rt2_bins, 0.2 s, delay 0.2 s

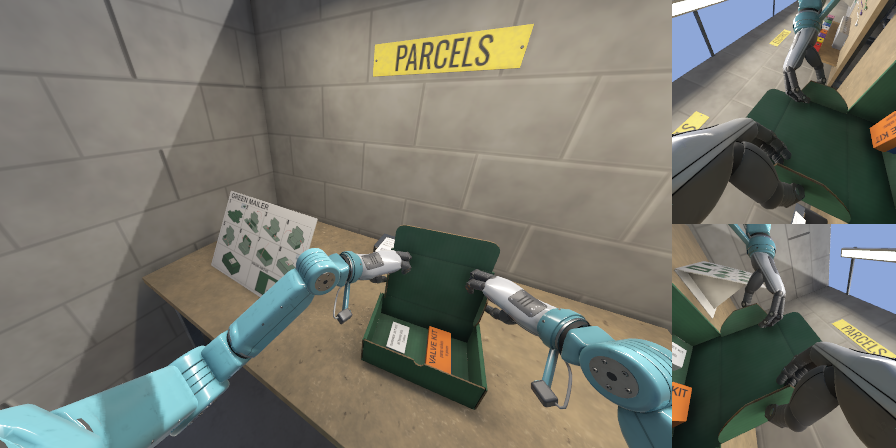R 616 -100 188, 66 17 -73, 43 72 55, 32, tips 15 24 124, 21 70 125, 4 72 125. L 618 89 188, 66 -18 -73, -42 72 -55, 38, tips 14 -20 125, 21 -72 125, 4 -73 125. Base. Head 25 28. Camera 170 38 560, 80 37 -48, 42 -91 0

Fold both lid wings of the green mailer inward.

0 128 128 128 128 128 128 135 128 128 128 128 128 128 128 128 128 128 128 128 128 128 128 143 129 127 128 128 128 128 128 128 128 128 128 128 128 128
